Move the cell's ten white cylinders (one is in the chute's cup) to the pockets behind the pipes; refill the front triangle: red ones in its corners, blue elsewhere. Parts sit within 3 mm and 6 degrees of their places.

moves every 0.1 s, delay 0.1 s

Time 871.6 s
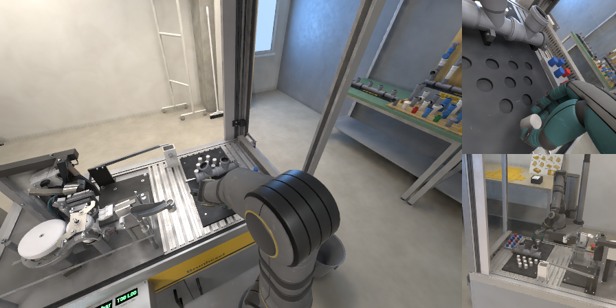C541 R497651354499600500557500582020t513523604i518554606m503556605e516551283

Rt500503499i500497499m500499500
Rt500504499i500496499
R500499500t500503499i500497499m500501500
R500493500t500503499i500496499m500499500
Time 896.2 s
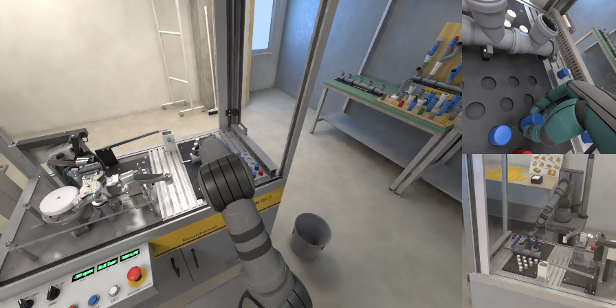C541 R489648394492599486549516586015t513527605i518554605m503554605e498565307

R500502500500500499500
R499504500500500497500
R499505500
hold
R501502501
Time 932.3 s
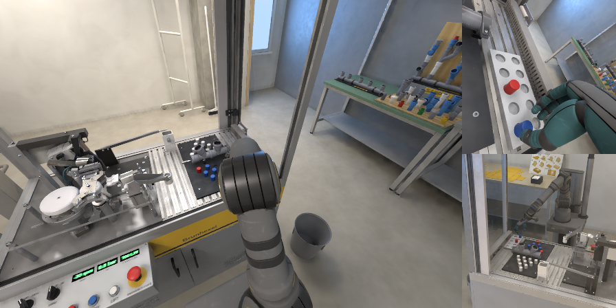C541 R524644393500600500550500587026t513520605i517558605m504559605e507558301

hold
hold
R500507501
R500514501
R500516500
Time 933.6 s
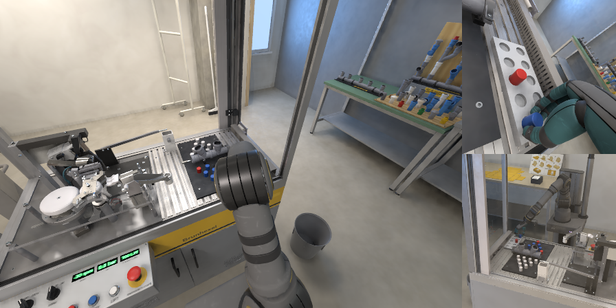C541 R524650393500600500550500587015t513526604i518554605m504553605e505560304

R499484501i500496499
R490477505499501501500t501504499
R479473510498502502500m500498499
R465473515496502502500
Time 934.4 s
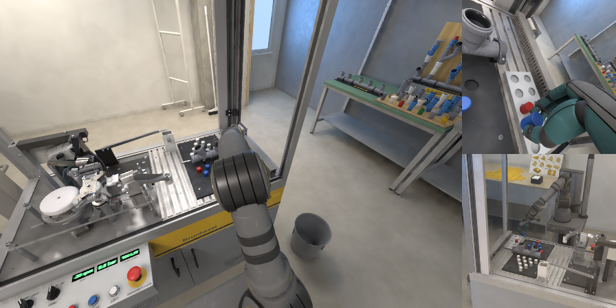C541 R503636401496600494553508584015t513526604i518554605m504553604e501563306

R448508522496503503500
R452519521496502503500
R459527518497502503500
R473529512498502502500
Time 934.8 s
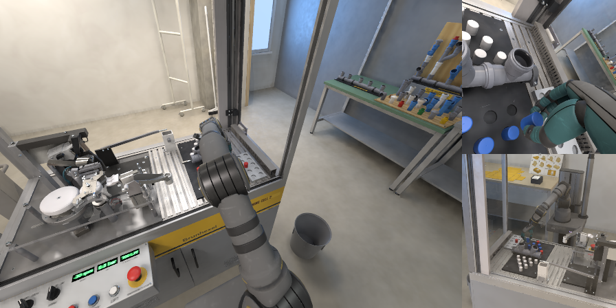C541 R487640408493599489555513582015t513526604i518554605m504553604e494575316

R486526506
R496516502499500501500
hold
hold
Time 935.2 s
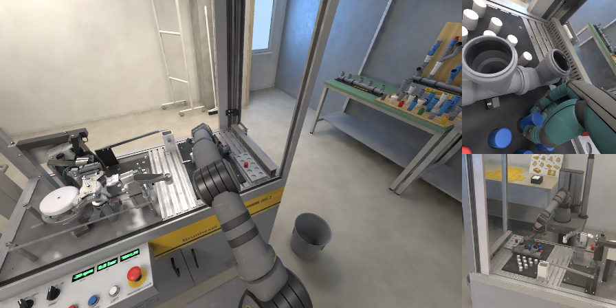C541 R481649410491599487556516581015t513526604i518554605m504553604e492580320

hold
R500501499502500500500
R500503498504501501500
R500504498
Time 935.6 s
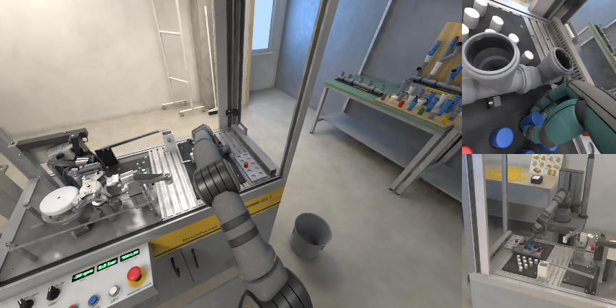C541 R481649410491599489556514581015t513526604i518554605m504553604e492579318

R501503500
R502502502
R502501503
R502501502
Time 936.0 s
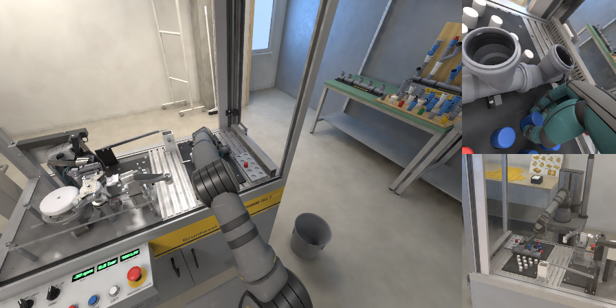C541 R481650410490599490557514581015t513526604i518554605m504553604e492579318

R501502500501500499500
R499503498505500495500
R498503497510500492500t500504499m500499500
R498502496510500493500t500501500i500499500m500499500
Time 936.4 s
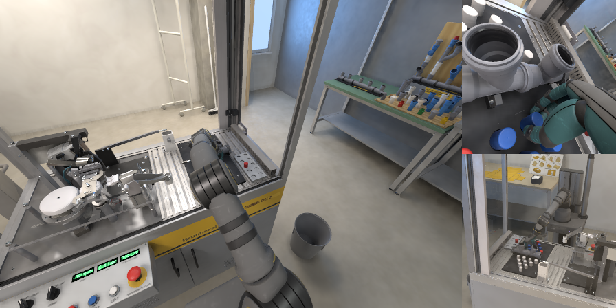C541 R481651410497600498557504582015t513526604i518554605m504553605e489579316

R499500497508500495500t500499500i500501500m500501500
Rt500499500i500502500m500502500
Rt500498500i500502500m500503500
Rt500498500i500503500m500503500
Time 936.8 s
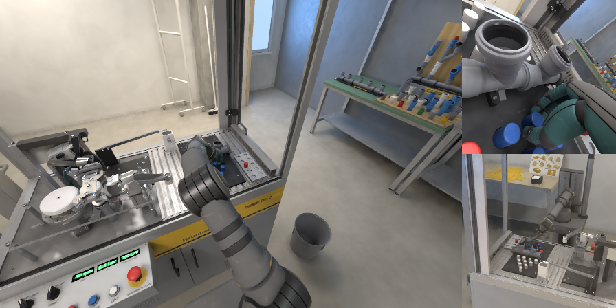C541 R481651409500600503557498582019t513524604i518556605m504555605e486578313

Rt500497500i500502500
Rt500497500m500502500
R500498500
R500491500t500498500i500501500m500502500
R504482500500499500500
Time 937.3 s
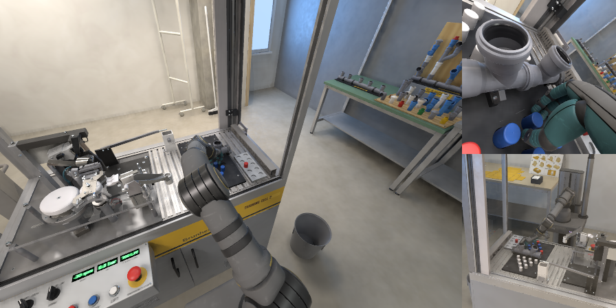C541 R481649409500600503557498582025t513521604i518558605m503558605e486578313

R519476500499498500500
R537476500499497500500
R552481500499497500500
R558488499499496500500
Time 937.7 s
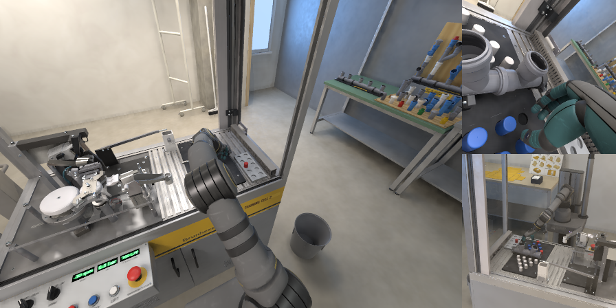C541 R495641409500600502554498584026t512520604i518559605m503559605e492571311

R560495499498496500500
R557501499498496500500
R545507499
R530511500
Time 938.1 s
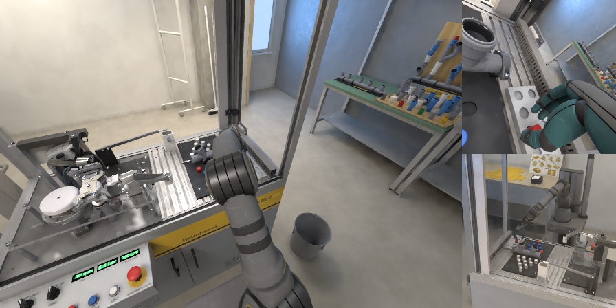C541 R513642409499600500550500586026t512520604i518559605m503559605e502566312

R515509500500499499500
R506504500
hold
hold
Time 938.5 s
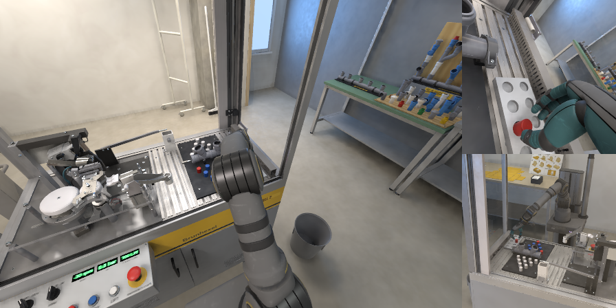C541 R516644409500600500550500587026t512520604i518559605m503559605e503566312

hold
R501507500
R501514500
R501515500
R501511500t500502500i500498500m500498500
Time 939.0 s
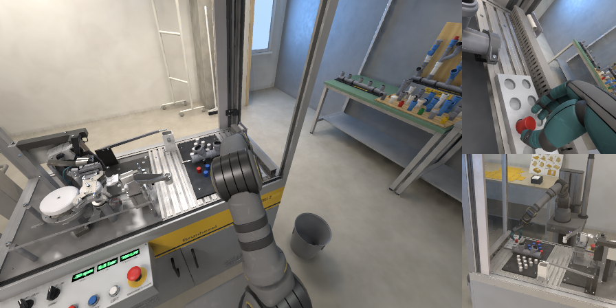C541 R517648409500600500550500587026t512520604i518559605m503559605e502568314

R501507500t500505500i500496500m500496500
R500505500
Rt500504500i500496500m500496500
Ri499499500m500500501
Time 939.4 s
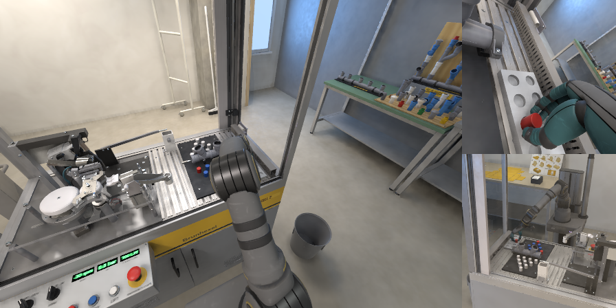C541 R517650409500600500550500587017t513525604i518555605m504554605e502568314

Rt501505499i499496499m500499500
R501499500t501504499i500497499
R501492500t500503499
R499485501499500501500
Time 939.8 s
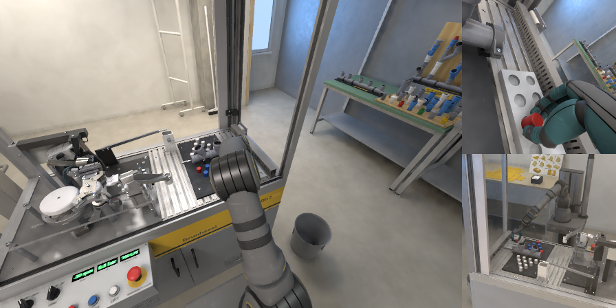C541 R517649409500600500550500587016t513526604i518554605m504554605e502568314

R488482503498500501500
R475484507496500502500
R461490509494500503500
R455495511493500504500
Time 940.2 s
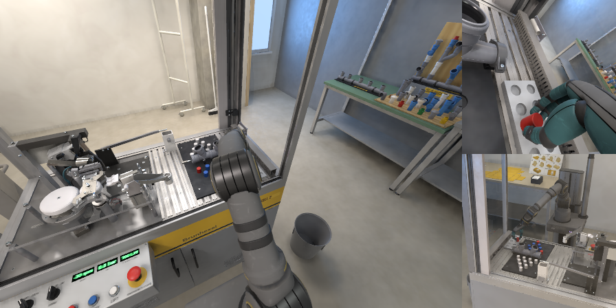C541 R509644410498600496550505587016t512526604i518554605m504554605e501569315

R452502512493500504500t501503500m500499500
R455507511494500504500t501504499i499497499
R467512508496500503500t501505499
R481514505497500502500i500496499m500498499
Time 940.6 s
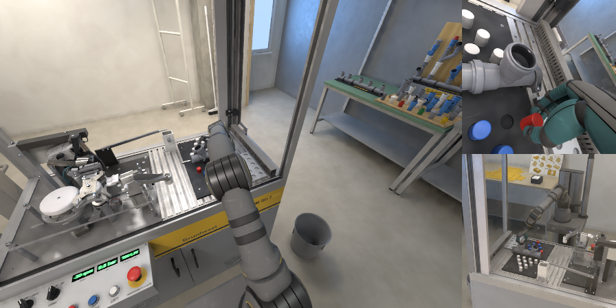C541 R492646414494599488549514586016t513526604i518554605m504554605e498577321

R492510502
R498505501t500505499
R500501500500500501500m500499500
R501500500
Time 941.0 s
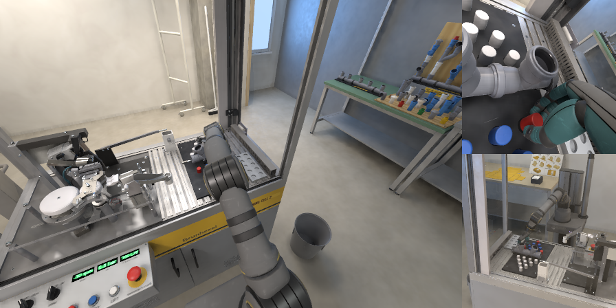C541 R490648414492599486549516586015t513526604i518554605m503553605e497579322

hold
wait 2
R500501500500499499500
R500503499499499498500
R500503499
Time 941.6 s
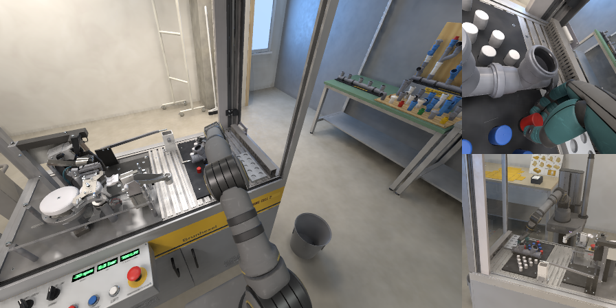C541 R490649414493599486549516586015t512526604i518554605m503554605e497579322

R500503500
R501502501500500499500
R502501502
R501501502
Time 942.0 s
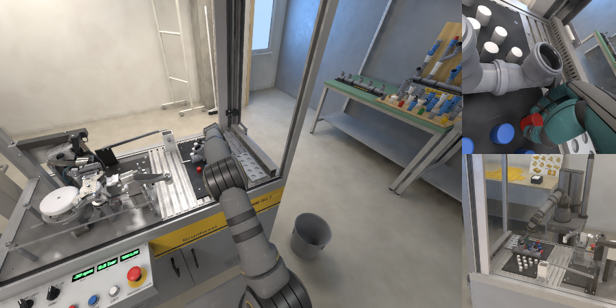C541 R490650414495599485549516586015t512526604i518554605m503554605e497580323

R501502501501500500500
R499503498506500497500
R498502496511500494500t501504499i499497500
R498501496511500494500t500502500i500499500m500499500
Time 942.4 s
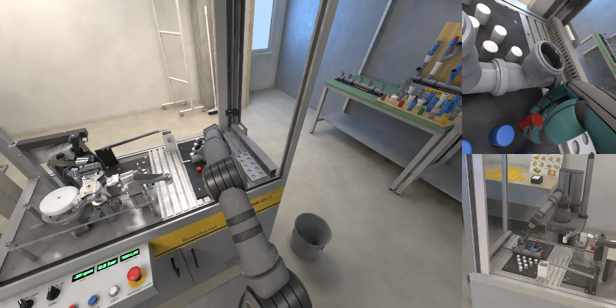C541 R490651414498600492549508587015t512526604i518554605m503553605e494579320

R499500497508500496500t500499500i500501500m500501500
R500500499504500498500t500499500m500502500
Rt500498500i500502500m500503500
Rt500498500i500503500m500503500
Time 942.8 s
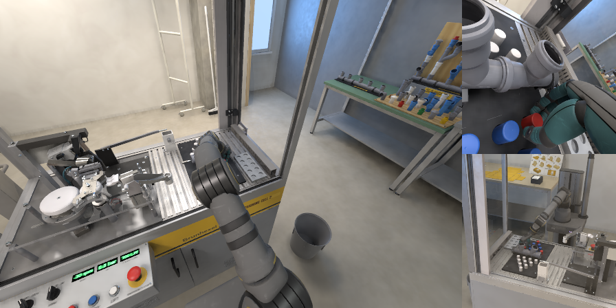C541 R490651414502600499549500587018t512525604i518555605m503555605e491578317

Rt500497500m500503500
R500499500t500497500
R500498500
R500491500t501498500m500501500
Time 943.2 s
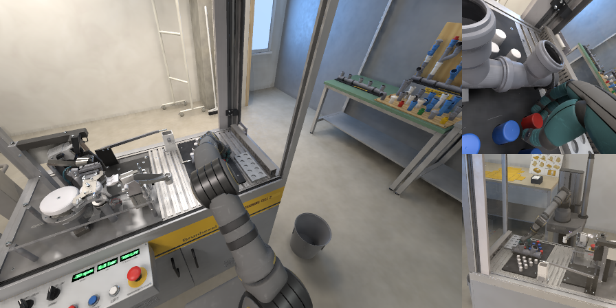C541 R490651414502600499550500587024t512521604i518558605m503558605e491578317

R501481500500499500500t501497500i500502500m500502500
R504466497500494500500t500492500i500508500m500508500
R507454494500488500500t500487500i500513500m500513500
R512447488500484501500t500483500i499516500m500516500
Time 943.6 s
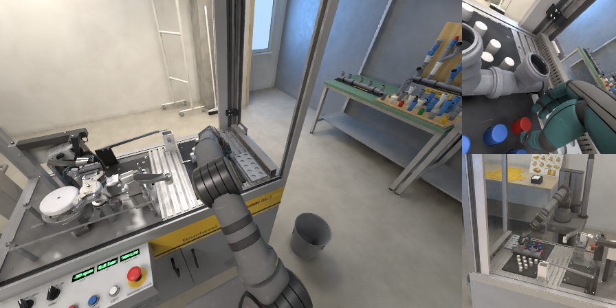C541 R491640413502600499543500590039t512514605i518565605m503566605e495572314

R516446484500482501500t500482500i499517500m500517500
R519448480500482501500t500482499i500516500m500517500
R523452477500482501500t500486498i500511499m500513500
R529462471499482501500i500507499m500508500
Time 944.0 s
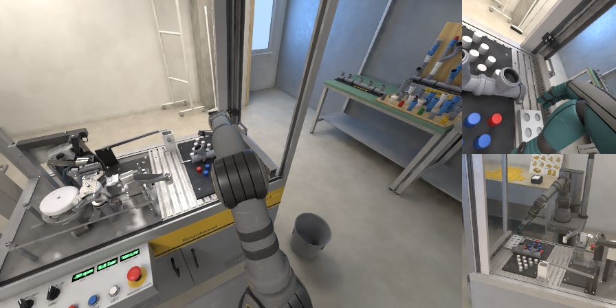C541 R499619405501600500518499598081t512491604i518586605m503588606e507559303

R532476467499483501500
R528494471499485500500
R521508479500489500500
R511510489
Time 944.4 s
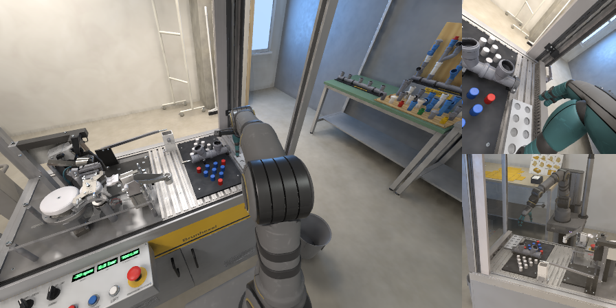C541 R508616395500600500502500600081t512489603i518589604m503590606e517553293

R505505496
hold
R501501501499500500500
hold
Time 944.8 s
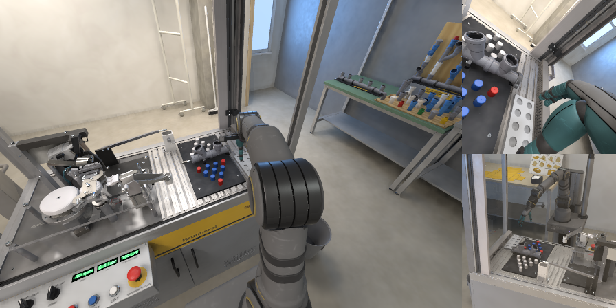C541 R509618394500600500500500600081t512489603i518589604m503590606e517553292

R500500500
hold
hold
R500500501
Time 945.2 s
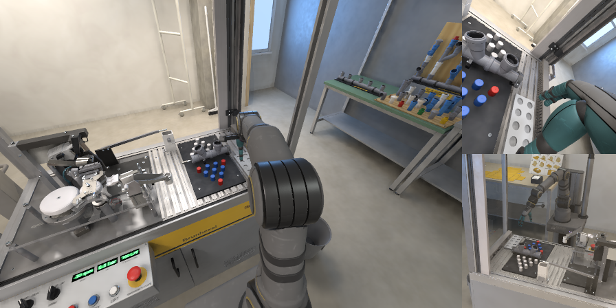C541 R509617394500600500500500600081t512489603i518589604m503590606e517553292

hold
hold
hold
hold
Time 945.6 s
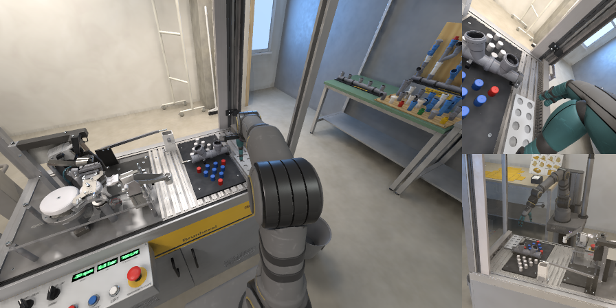C541 R509618394500600500500500600081t512489603i518589604m503590606e517553292

hold
hold
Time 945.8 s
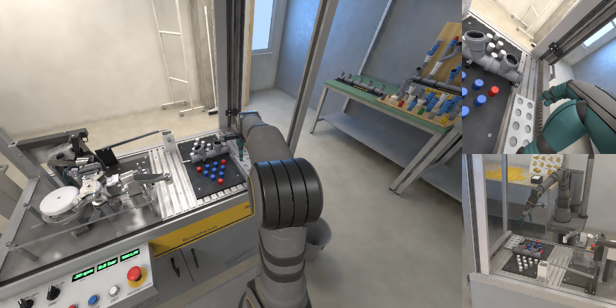C541 R509618394500600500500500600081t512489603i518589604m503590606e517553292

hold
hold
hold
hold
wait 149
done
